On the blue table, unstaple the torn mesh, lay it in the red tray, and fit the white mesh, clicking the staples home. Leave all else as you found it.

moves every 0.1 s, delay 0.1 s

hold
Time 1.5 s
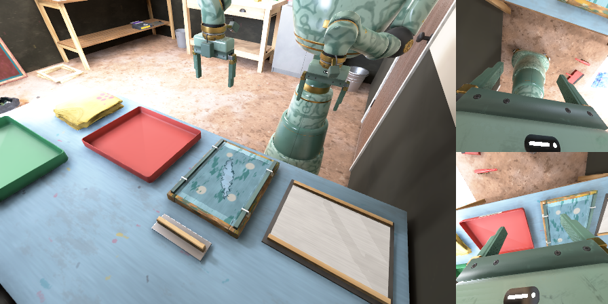C543 R490575416499600499587500451110e486507488 L575589409499600500413500550110e639549441

Le502500496
Le505499491
R501499500
hold
hold
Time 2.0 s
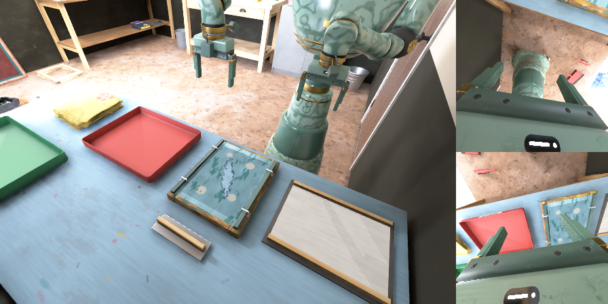C543 R490575416499600499587500451110e486507488 L575589409499600500413500550110e640549439

hold
B501498500
B504493500
B509487499
B513481499
L498500500 B516475499
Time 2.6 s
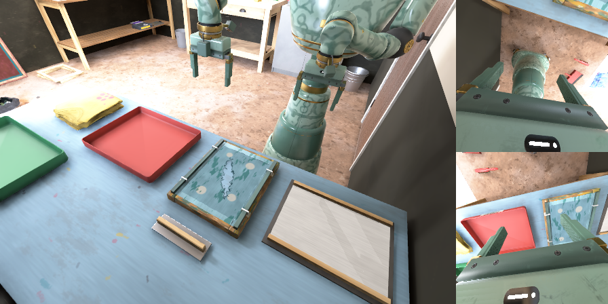C543 R484575416499600499587501450110e480507488 L569589409499600500413499550110e634549439

B520470499
B523466498
B525462498
B526459498
B528457498
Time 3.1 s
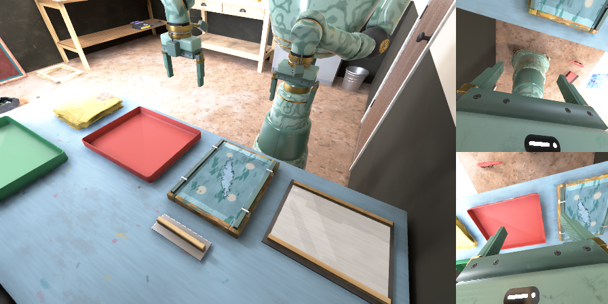C543 R464575416499600499587500450110e463507487 L549589408499600500414499550110e616549437

B529456498
B530455498
B530455498
B528457497
B527459498
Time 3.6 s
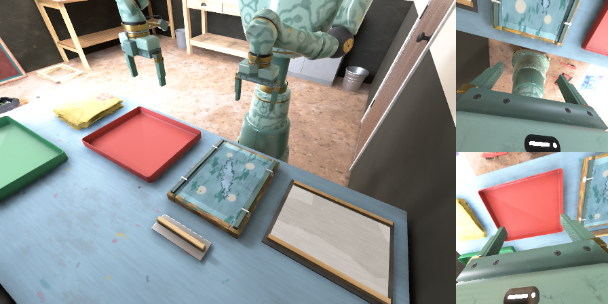C543 R434575415499600499586500449110e435507486 L520589406499600500414500551110e588549436

B525462498
B522467498
B519471498
B516476499
B512482500
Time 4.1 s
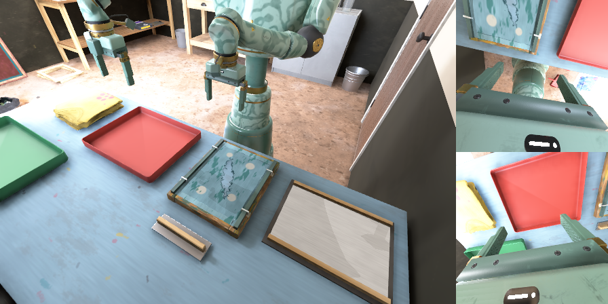C543 R412575415499600499586500449110e412507486 L497589406499600500414500552110e564549434

B508488500
B504494499
hold
hold
hold
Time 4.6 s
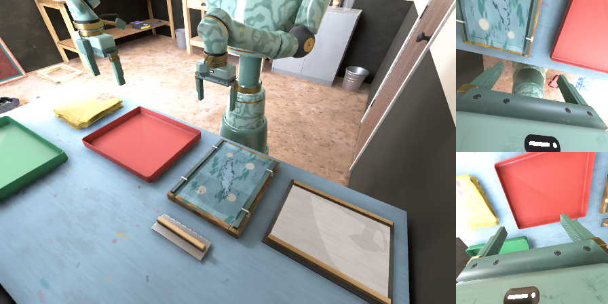C543 R407575415499600499586500449110e405507486 L492589405499600500414499552110e557549434

hold
R510503495500505495460 L508500492500500500460
R523505489500511489460 L518501483500500500460
R538508482501517483460 L530502473500500500460
R548510476501521479460 L538502466500500500460
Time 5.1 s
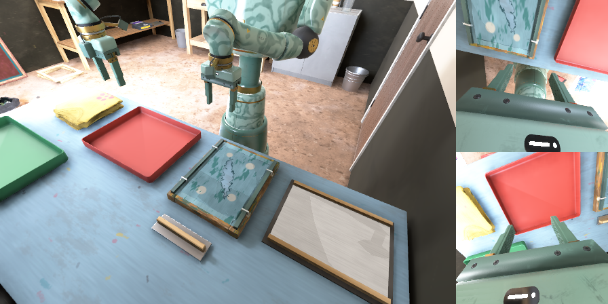C543 R416577411514599499577489437066e408509482 L499590399499600500414500552070e562550431

R553512473501524476460 L543502461500500500463
R555511471501525474463 L545502460
R556511470501526473500 L545502459500499499500
R555510470500526473500 L544502460
R554510469500527473500 L541501463
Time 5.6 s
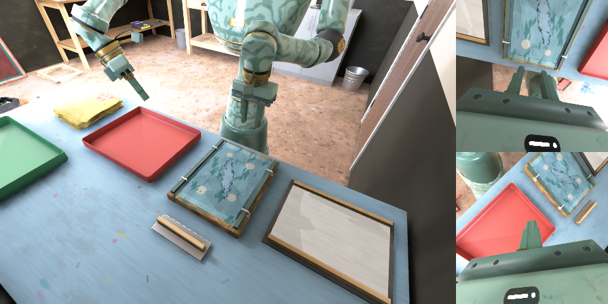C543 R442583397551585487535466412000e417517474 L520591380500600500414500551033e576548424

R553510469500526474500 L536501468
R548509472501524476500 L526501476
R540507475500521480500 L517500485500500500500
R528505482500516485500 L508500493
R518504488500511490500
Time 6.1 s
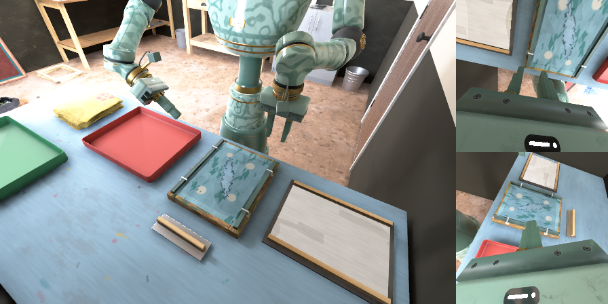C543 R468587381572556460477465409000e435530470 L535592366500600500414500551033e586545417

R509502494
R503500499499502499500
hold
R500500501500500500500
hold
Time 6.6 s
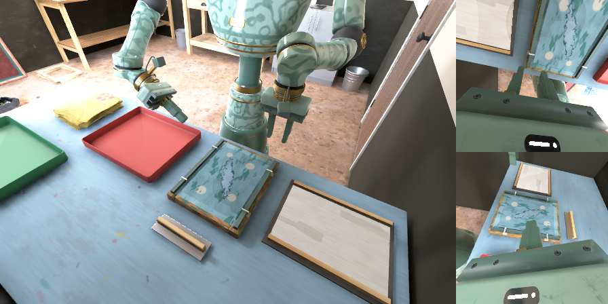C543 R470588380572553456471466411000e437531470 L535592366500600500414500551033e586545417

hold
R500499500
hold
L500499501
R500499500e496502501 Le501503498
Re494504502 L500499500
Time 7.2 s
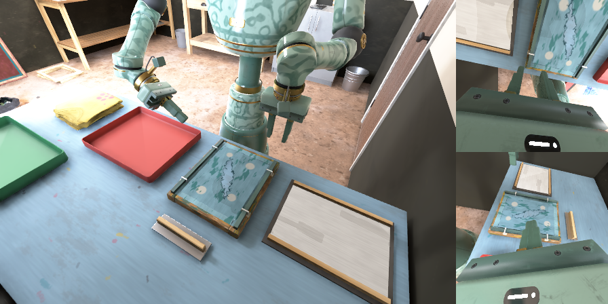C543 R470588379573553456472466411000e436531470 L535592366500600500414500551033e586545417

Re494506503 Le500506498
Re495507503 Le500507498
Re494508503 Le500509498
R500499500e493509503 Le500510498
Re492510503 Le499511497
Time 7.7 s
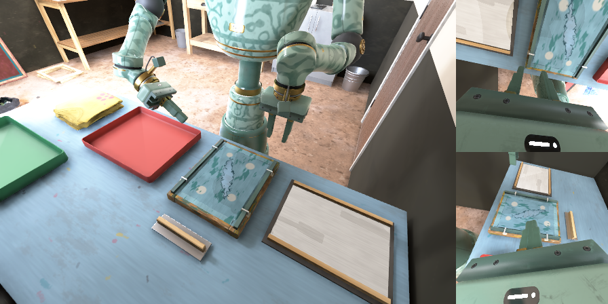C543 R470588379572553457472466410000e433535472 L535592366500600500414500551033e586549416

Re491510504 Le499512496
Re491511503 L500499500e499512496
Re491511503 Le500513495
Re490512503 L500499500e501513493
R500499500e490513503 Le502513491
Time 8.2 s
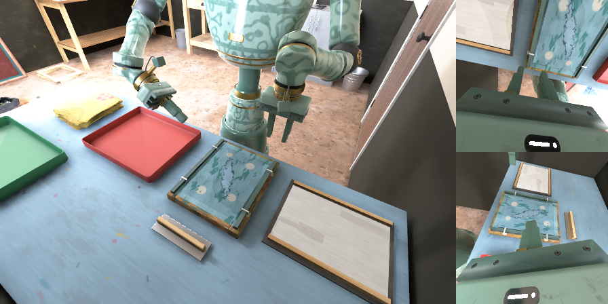C543 R470588379572553456472466411000e428541474 L535591366500600500414500551033e586556413

Re489514503 Le503513489
Re489514502 L500499500e506511486
Re489514502 Le509509483
Re489514501 Le511507480
R500499500e488514500 Le512505478
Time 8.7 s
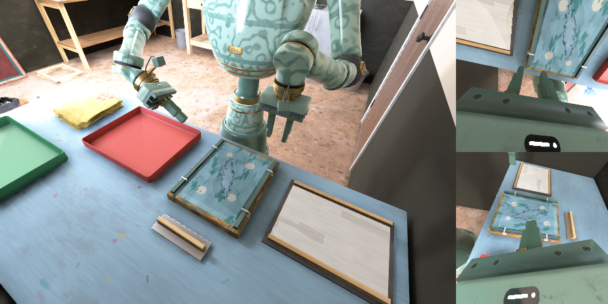C543 R470588379572554456471466411000e422548475 L535591366500600500414500551033e590562406

Re489514500 L500499500e513503477
Re489514500 Le512501477
Re489514499 Le511501478
Re489514499 Le510501479
R500499500e490513498 Le509500480
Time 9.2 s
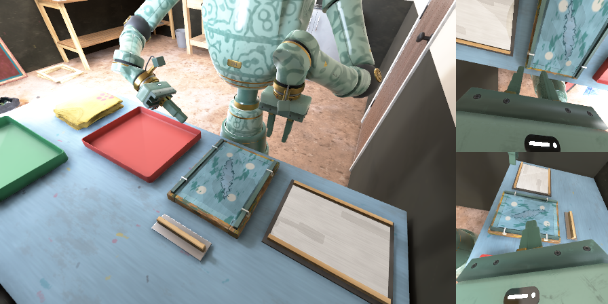C543 R470588379572553456471466411000e416556474 L535591366500600500414500552033e596563394

Re490513498 Le508500481
Re490513498 Le507500482
Re491513497 L500499500e505501483
R500499500e491513497 Le505501484
Re491513497 Le504501484
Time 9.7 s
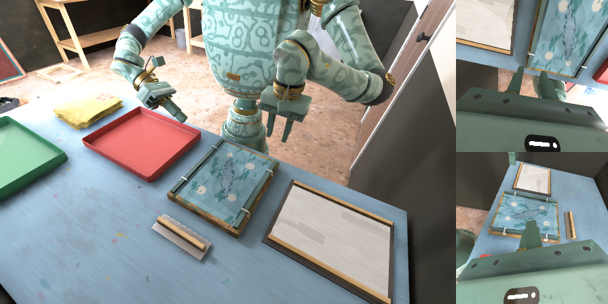C543 R470588379572553456471466411000e411563473 L535591366500600500414500552033e599563384

Re491512496 Le504501485
Re491512496 Le503501486
Re491512496 Le503501487
Re491512495 Le502501487
Re491512495 Le502502487
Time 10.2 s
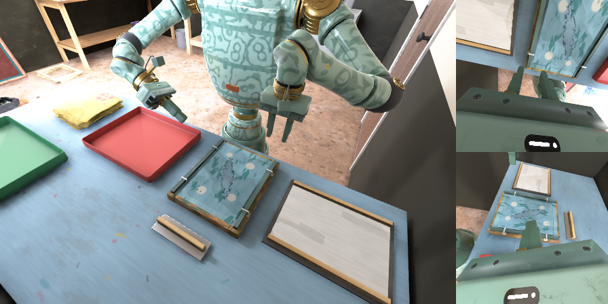C543 R470588379572553456471466411000e407568471 L535591366500600500414500552033e601564378

Re491512494 Le501502488
Re492512494 L500500500500499500500e501502488
Re492512494 Le501502489
R500499500e492512494 Le500502490
Re492511493 Le500502490
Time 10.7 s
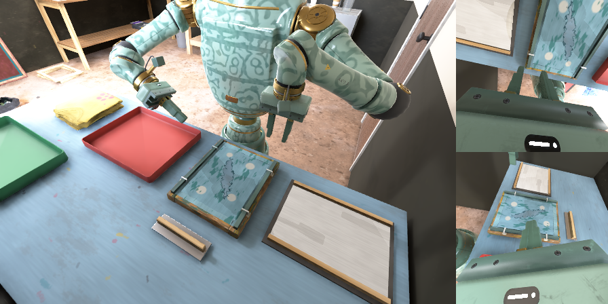C543 R470588379572553456471466411000e402574468 L535591366500600500414500551033e601565372

Re492511493 Le499503490
Re492511493 Le499503491
R500500500e492511493 Le499503491
Re493510493 Le499503492
Re494509494 Le499503493
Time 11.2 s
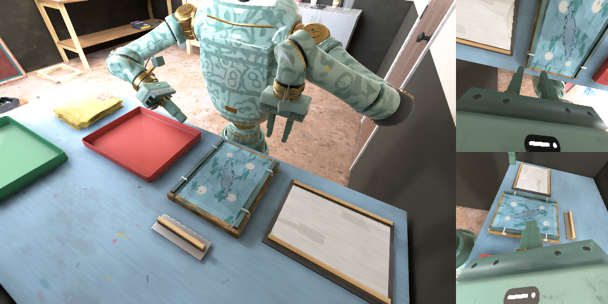C543 R470588379572553456471466411000e398580465 L535591366500600500414500551033e601566366

Re495508495 Le499502495
Re496507495 Le499502495
Re496506496 Le500502496
Re496505496 Le500500497
hold
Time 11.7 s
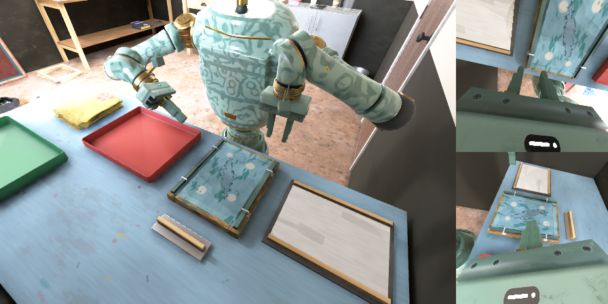C543 R470588379572553456471466411000e395584461 L535591366500600500414501551033e600567363

R500501501e498504497 L500501501e502498498
Re498505498 Le502498499
hold
hold
hold
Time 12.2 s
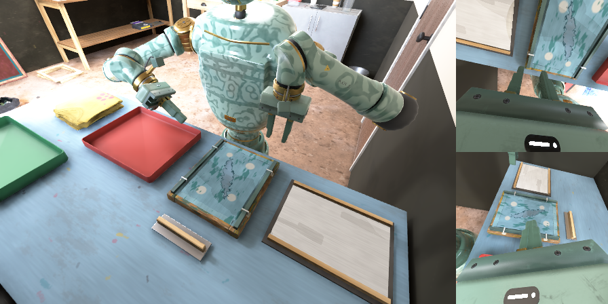C543 R470588379572553456471466411000e394586460 L535592366500600500414501551033e601566363

hold
hold
R500500500
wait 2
R509505494
R519511488500499501500 L500501500
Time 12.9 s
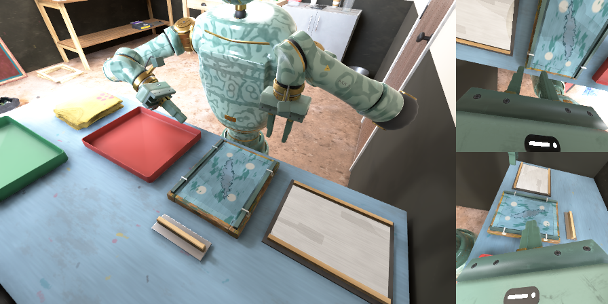C543 R470588379572553456471466411000e394586460 L535592366501600500414501551033e601566363

R531517480500499503500 L501506500e504500501
R538522474500499504500 L501514500e505503502
R543525470500499504500 L501526500e510508505
R546526469500499504500 L502538500500500501500e512513508
R547527469499499504500 L503546501500501501500e511520509
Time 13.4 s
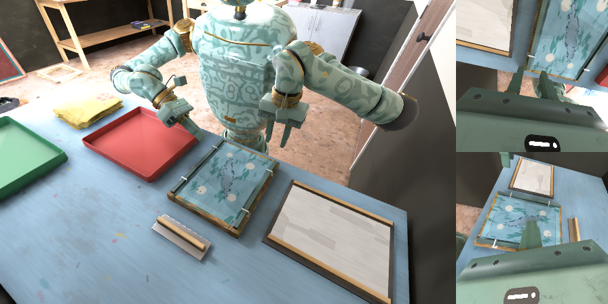C543 R489599366571557458475465410000e410590441 L535600366501600500414501551033e604569364

R546527469499499504500 L502548500
R547527468500499504500 L501538500
R546526470500499504500 L501523501
R541523473499499504500 L501511501
R535520476499499503500
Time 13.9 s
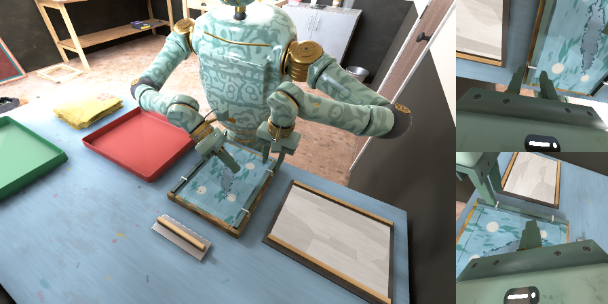C543 R513613349568562461481463409000e435592426 L536619366500600500415500552033e607578368

R526515482499500502500
R517510489499500502500
R508505495
hold
R500500500
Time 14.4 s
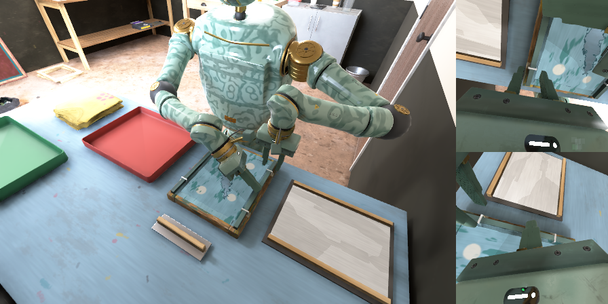C543 R523619342566564461483462409000e446592423 L536620366500600500415500552033e607578368

hold
hold
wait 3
R500502500 L499506501
R500506500499501501500 L499513501500501500500
R500508501 L500515501
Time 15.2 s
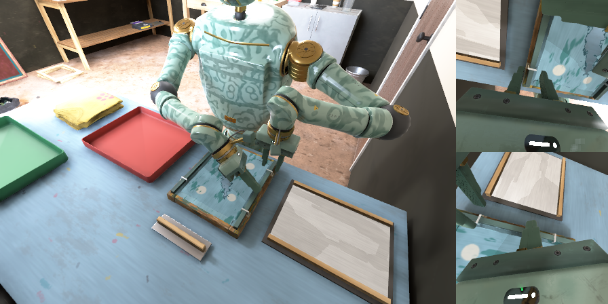C543 R523621342565564460483461409000e446592423 L535622366500600500415500552033e607579368

R500507501 L500513501500501501500
R500506501 L500510501
R500507500 L500507501
R500507500 L500505500
R500510500 L500503500
